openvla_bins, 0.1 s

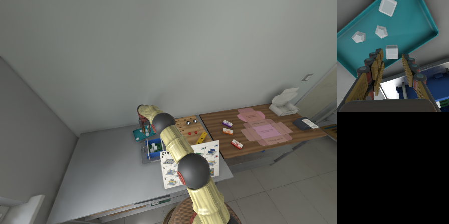R -203 186 1103, 0 73 68, 100 6 -7, 37. Base. Camera 1833, 0 -72 -70

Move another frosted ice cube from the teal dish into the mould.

128 129 129 129 129 129 72 128 128 128
